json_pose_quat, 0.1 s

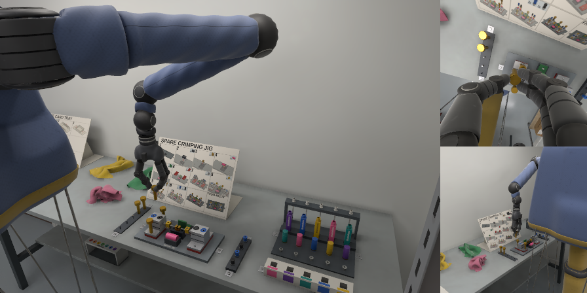R 488 -126 990, 1 0 -100, 25 -97 0, 13, tips 0 -18 176, 15 17 178, -15 17 178. Base. Camera -276 -783 1543, 83 40 -38, 42 -91 -3
{"arm": {"position": [0.488, -0.126, 0.990], "rotation": [0.002, -0.992, -0.124, -0.004], "gripper": 0.013, "thumb": [0.000, -0.018, 0.176], "index": [0.015, 0.017, 0.178], "middle": [-0.015, 0.017, 0.178]}, "base": [0.000, 0.000, 0.000]}

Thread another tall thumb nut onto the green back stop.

{"arm": {"position": [0.493, -0.188, 0.984], "rotation": [-0.002, -0.967, -0.254, -0.005], "gripper": 0.000, "thumb": [0.000, -0.005, 0.171], "index": [0.015, 0.005, 0.174], "middle": [-0.015, 0.007, 0.174]}}
